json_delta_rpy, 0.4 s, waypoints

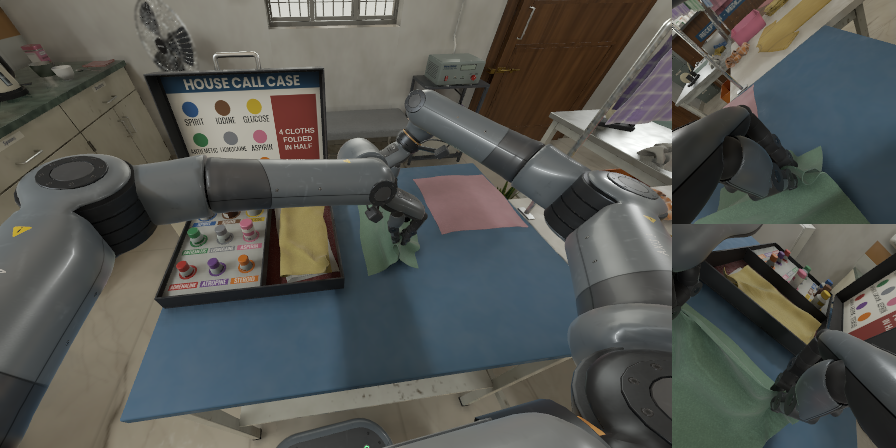R 633 -241 70, -1 -1 -100, 4 100 -1, 0, tips 16 38 124, 24 52 125, 6 51 124, -14 43 57. L 466 -236 70, -1 1 -100, 4 100 1, 0, tips 16 -37 125, 24 -52 125, 6 -50 125, -14 -43 56. Base. Head -11 46. Camera 130 -16 499, 68 -14 -72, -20 -98 0

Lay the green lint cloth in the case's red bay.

{"right": {"position": {"x": -0.3, "y": -1.2, "z": 46.2}, "rotation": {"roll": 0.0, "pitch": -0.1, "yaw": -1.0}, "thumb": {"thumb_x": 2.9, "thumb_y": 22.6, "thumb_z": -8.7}, "index": {"index_x": -1.1, "index_y": -12.7, "index_z": -5.2}, "middle": {"middle_x": 0.0, "middle_y": -8.1, "middle_z": -4.7}, "ring": {"ring_x": 0.1, "ring_y": -0.3, "ring_z": 0.2}}, "left": {"position": {"x": -1.1, "y": 3.3, "z": 46.3}, "rotation": {"roll": 0.0, "pitch": 0.0, "yaw": -0.9}, "thumb": {"thumb_x": 3.0, "thumb_y": -22.5, "thumb_z": -8.0}, "index": {"index_x": -1.0, "index_y": 13.1, "index_z": -5.0}, "middle": {"middle_x": 0.0, "middle_y": 9.2, "middle_z": -4.9}, "ring": {"ring_x": 0.1, "ring_y": 0.2, "ring_z": 0.7}}}
